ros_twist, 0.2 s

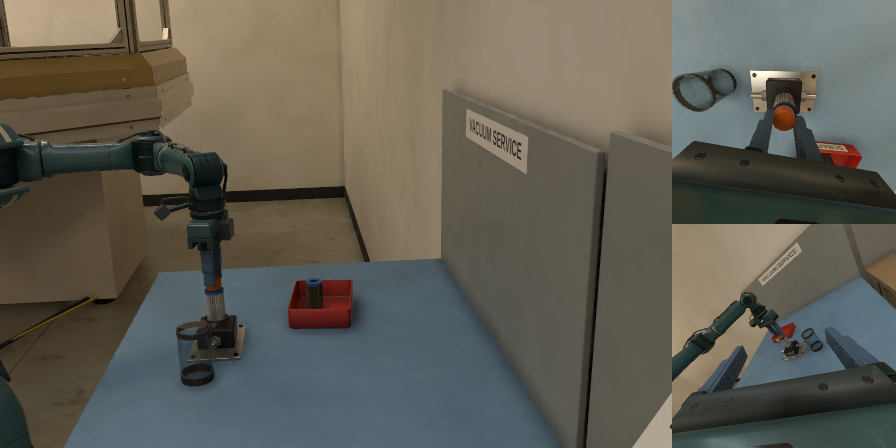R 399 -41 283, 56 83 -8, 74 -54 -40, 110. L 516 343 143, 0 0 -100, -41 91 0, 29. Base. Camera 1398 -575 596, -52 81 -27, 84 54 -3

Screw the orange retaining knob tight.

right_twist: {linear: {x: 0.000, y: 0.000, z: 0.000}, angular: {x: 0.00, y: 0.00, z: 0.00}}
right_gripper: {position: 0.110}
left_twist: {linear: {x: -0.003, y: 0.001, z: -0.001}, angular: {x: -0.01, y: 0.04, z: -2.05}}
left_gripper: {position: 0.019}
cmd_vel: {linear: {x: 0.000, y: 0.000}, angular: {z: 0.00}}
